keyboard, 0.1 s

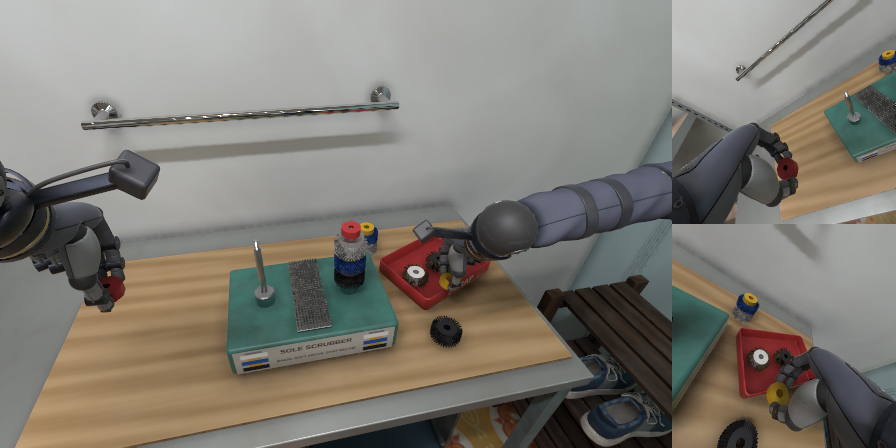R 217 479 480, 0 100 0, 6 0 100, 27, tips 15 25 124, 24 67 126, 7 67 125, -10 42 56, -22 41 52. L -252 292 274, 0 100 0, 35 0 -94, 25, tips 15 -26 124, 23 -66 126, 6 -66 125, -10 -43 56, -22 -42 51. Base. Camera 576, 0 60 80, 100 0 0

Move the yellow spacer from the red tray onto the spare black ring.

R> a2 r1 s17 e2 x15 L> x15
